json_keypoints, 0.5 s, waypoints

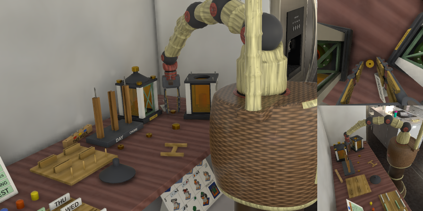R 708 -409 28, -1 0 -100, 79 62 0, 44. Base. Camera -476 1175 697, 60 -74 -31, -79 -61 -7
{"arm": {"points": [708.9, -409.5, 148.0, 683.1, -429.1, 28.1, 733.5, -389.8, 27.9]}, "base": [0.0, 0.0, 0.000]}

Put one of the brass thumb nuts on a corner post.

{"arm": {"points": [708.2, -409.3, 143.4, 695.4, -419.5, 23.4, 721.4, -399.2, 23.4]}, "base": [0.1, 0.1, 0.000]}
